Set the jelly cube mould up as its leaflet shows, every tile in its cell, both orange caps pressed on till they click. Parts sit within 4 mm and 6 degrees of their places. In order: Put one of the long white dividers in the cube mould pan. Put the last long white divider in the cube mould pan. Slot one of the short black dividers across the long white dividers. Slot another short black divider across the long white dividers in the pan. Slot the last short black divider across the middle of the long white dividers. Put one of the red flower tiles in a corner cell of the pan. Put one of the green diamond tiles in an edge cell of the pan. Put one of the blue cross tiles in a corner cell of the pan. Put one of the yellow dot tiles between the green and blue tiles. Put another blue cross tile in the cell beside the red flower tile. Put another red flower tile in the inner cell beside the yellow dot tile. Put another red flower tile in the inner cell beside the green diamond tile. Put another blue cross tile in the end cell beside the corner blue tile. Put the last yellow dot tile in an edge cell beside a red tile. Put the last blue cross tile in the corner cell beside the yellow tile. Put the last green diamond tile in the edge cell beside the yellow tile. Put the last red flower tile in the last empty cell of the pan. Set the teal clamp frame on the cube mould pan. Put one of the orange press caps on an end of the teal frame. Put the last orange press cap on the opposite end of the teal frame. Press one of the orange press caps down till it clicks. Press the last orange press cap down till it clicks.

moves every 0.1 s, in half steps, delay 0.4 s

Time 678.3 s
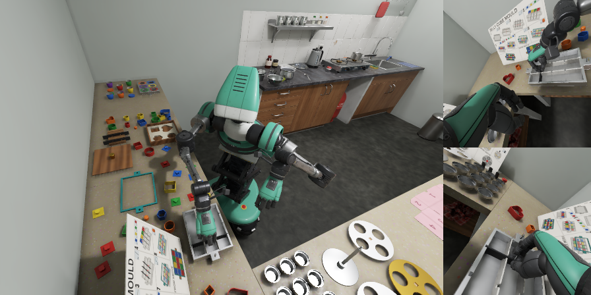C539 R498703351507599490523488403000t514538625i524552625m506554626r490543556l478541551e460664459 L549672374500600500551500586011t515466624i524440626m506440626r490460566l479461560e629670417

Rt500498500r500498506l500499503
Rr500499504l501499506
R498496502r500500503l501499504
R498482502r500500502l501499504
R498466504r500500502l500500502
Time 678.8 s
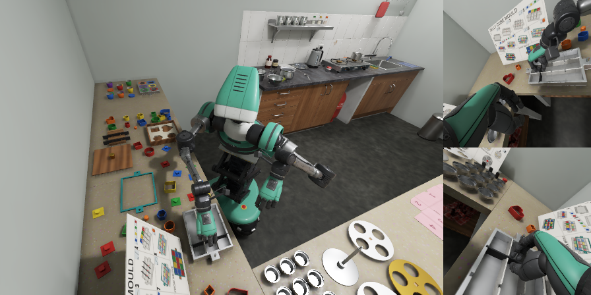C539 R499703351507599490523488403010t515534625i524558625m506559625r490541557l478541552e460664459 L549672374500600500551500586011t515466624i524440626m506440626r490460566l479461560e629670417

R486460515500506500500r500500502
R471464529500514500500r500500502l500500501
R452480553502524500500r500500502e425476538
R438492572502530498500r500500502e410476552
R429500581502534498500
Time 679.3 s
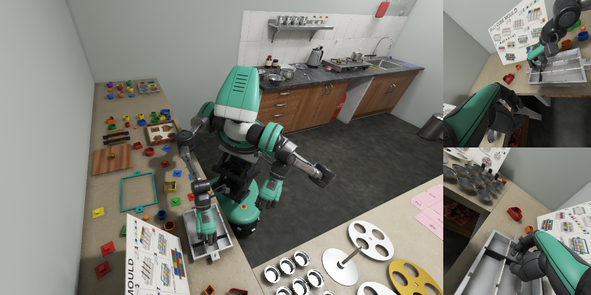C539 R498700351507599490523488403011t515533625i524560625m506560626r490540563l479539559e460662459 L549672374500600500551500586011t515466624i524440626m506440626r490460566l479461560e629670417

R427500582502534500500
R426498584502536500500
R426500584504536500500e440488566
R427500582504536500500e448486567
R427498582502536500500e452488571
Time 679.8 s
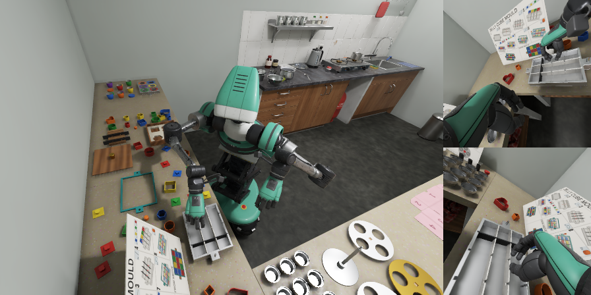C539 R485695366505599489501489401011t515533625i524560625m506560626r490540566l478539560e440657470 L549672374500600500551500586011t515466624i524440626m506440626r490460566l479461560e629671417

R426500584502536500500
R427500582504534500500
R425498582504534500500
R425498582504536500500e472496573
R427498582504536500500e478498570
